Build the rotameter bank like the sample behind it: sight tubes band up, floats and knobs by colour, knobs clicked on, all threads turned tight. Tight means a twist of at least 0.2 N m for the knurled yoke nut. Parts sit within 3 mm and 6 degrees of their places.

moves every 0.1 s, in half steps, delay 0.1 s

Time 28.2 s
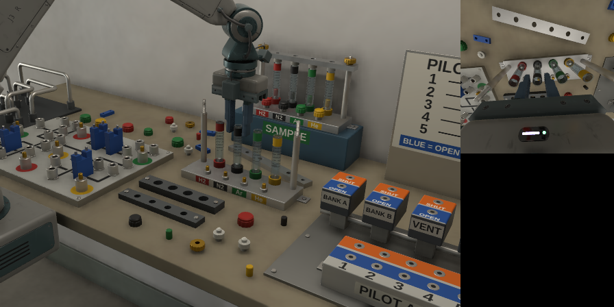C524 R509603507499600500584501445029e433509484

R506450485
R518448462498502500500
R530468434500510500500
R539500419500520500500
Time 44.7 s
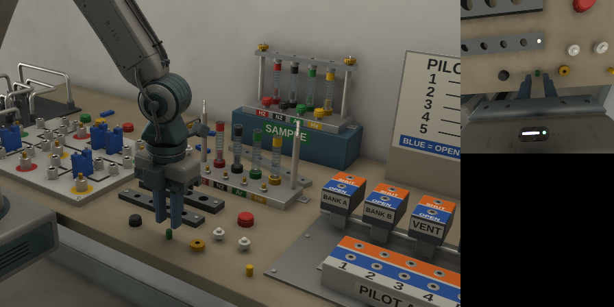C524 R478624446499600500584501445024e423498460

R500510500
R500520500
R500524500
R500522500
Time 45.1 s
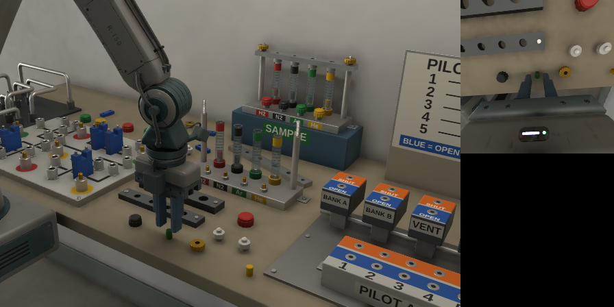C524 R478626446499600500584501445024e425498460

R498514500
hold
R500500502
R502498502500500500485
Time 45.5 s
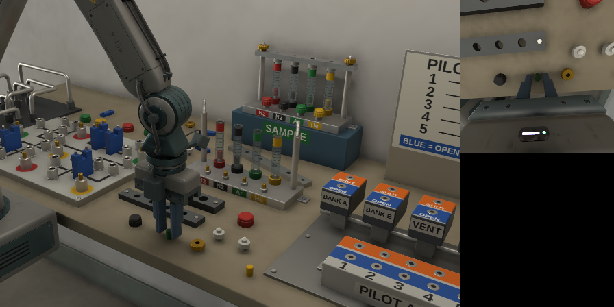C524 R477629446499600500584501445024e427500460

hold
R500500500
hold
hold
R500500500500500500497
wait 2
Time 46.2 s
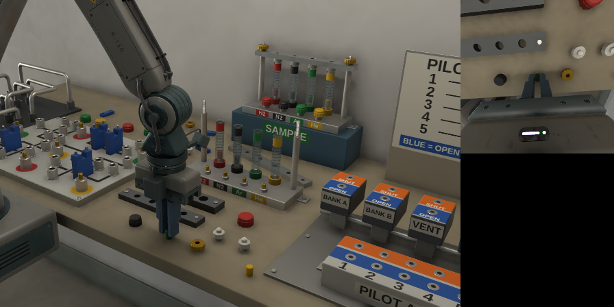C524 R478629446499600500584501445010e427500460

R502476504
R509450511
R524430533
R541426555
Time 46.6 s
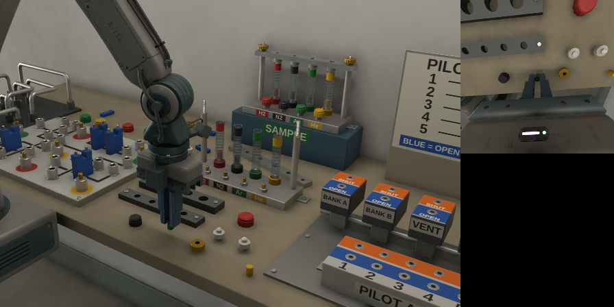C524 R478624447499600500584501445010e424498461

R557432574
R562442581e504506536
R567452587
R567456589
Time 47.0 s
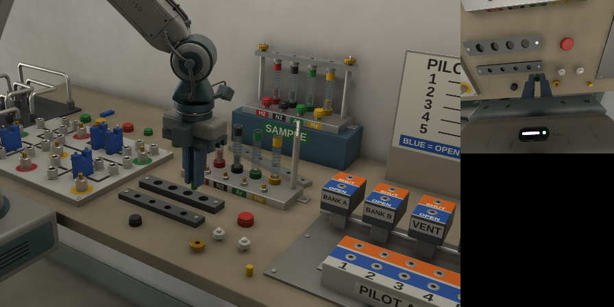C524 R490609462499600500584501445010e420497465

R567458589
R567458587
R567458589
R567458589
